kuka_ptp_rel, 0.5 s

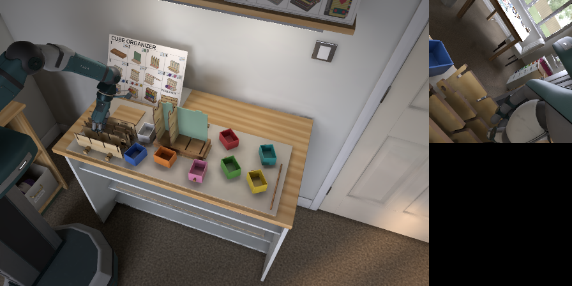R joints -75 61 75 82 161, 185 452 114, -21 0 -98, 0 -100 0, 7, tips 15 36 124, 21 58 125, 4 58 125. Torso joints 758. Base. Camera 917 -260 1108, -19 62 -76, 94 33 3

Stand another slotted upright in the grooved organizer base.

PTP_REL {A1 -0.12, A2 2.34, A3 -0.48, A4 -2.33, A5 0.18}
GRIP(6.7)
